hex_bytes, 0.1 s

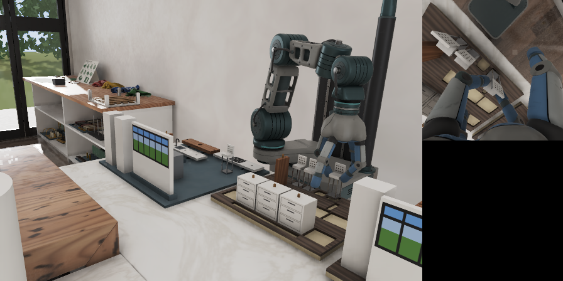R 333 316 816, 0 100 0, 65 0 -76, 23, tips 0 -21 157, 98 0 156, 0 21 158, -98 0 156. Base. Camera 404, 1 28 96, 100 -3 0

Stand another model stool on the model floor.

7FA80081D800800800F3C800800800800800800800800800800800800800800800
